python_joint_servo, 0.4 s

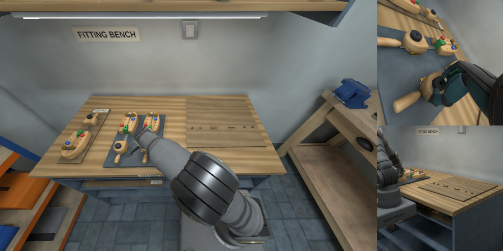R joints -90 25 -42 109 3 18 25, 368 375 55, -2 1 -100, 88 47 -1, 13, tips 14 21 91, 14 56 92, 5 37 54. Torso joints 476. Base. Head 0 49. Camera 17 159 624, 65 0 -76, 0 -100 0
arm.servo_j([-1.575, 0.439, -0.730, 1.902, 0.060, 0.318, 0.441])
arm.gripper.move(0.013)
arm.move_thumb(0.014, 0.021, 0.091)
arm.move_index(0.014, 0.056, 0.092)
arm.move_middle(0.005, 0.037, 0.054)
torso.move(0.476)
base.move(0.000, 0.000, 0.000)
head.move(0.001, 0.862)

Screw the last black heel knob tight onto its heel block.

arm.servo_j([-1.835, 0.854, -1.062, 1.570, 0.112, 0.918, 1.320])
arm.gripper.move(0.000)
arm.move_thumb(0.015, 0.028, 0.087)
arm.move_index(0.016, 0.046, 0.088)
arm.move_middle(0.005, 0.037, 0.053)
